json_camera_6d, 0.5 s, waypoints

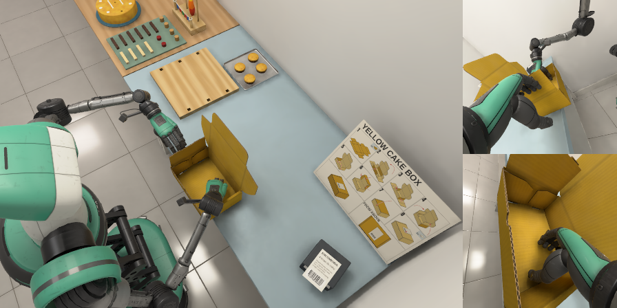R -70 166 1267, 2 48 88, 6 -88 48, 63, tips 15 8 124, 22 86 125, 4 86 125, -13 86 122, -28 90 109. L -230 -22 1265, 28 74 61, -57 -38 72, 75, tips 15 -4 125, 21 -92 126, 4 -95 126, -12 -94 121, -27 -92 108. Base. Camera 1965, -1 -48 -88
{"right": {"position": [-0.070, 0.166, 1.267], "rotation": [-0.998, -0.045, 0.044, 0.061, -0.876, 0.478], "gripper": 0.063, "thumb": [0.015, 0.008, 0.124], "index": [0.022, 0.086, 0.125], "middle": [0.004, 0.086, 0.125], "ring": [-0.013, 0.086, 0.122], "little": [-0.028, 0.090, 0.109]}, "left": {"position": [-0.230, -0.022, 1.265], "rotation": [-0.768, 0.558, -0.314, -0.574, -0.383, 0.724], "gripper": 0.075, "thumb": [0.015, -0.004, 0.125], "index": [0.021, -0.092, 0.126], "middle": [0.004, -0.095, 0.126], "ring": [-0.012, -0.094, 0.121], "little": [-0.027, -0.092, 0.108]}, "base": [0.000, 0.000, 0.000]}

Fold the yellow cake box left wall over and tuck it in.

{"right": {"position": [-0.070, 0.174, 1.277], "rotation": [-0.998, -0.047, 0.034, 0.058, -0.871, 0.488], "gripper": 0.061, "thumb": [0.016, 0.009, 0.124], "index": [0.021, 0.086, 0.125], "middle": [0.005, 0.087, 0.125], "ring": [-0.013, 0.086, 0.122], "little": [-0.028, 0.090, 0.109]}, "left": {"position": [-0.192, 0.011, 1.258], "rotation": [-0.809, 0.512, -0.290, -0.547, -0.472, 0.692], "gripper": 0.053, "thumb": [0.015, -0.012, 0.125], "index": [0.021, -0.080, 0.126], "middle": [0.004, -0.080, 0.126], "ring": [-0.012, -0.081, 0.121], "little": [-0.027, -0.083, 0.109]}, "base": [0.000, 0.000, 0.000]}
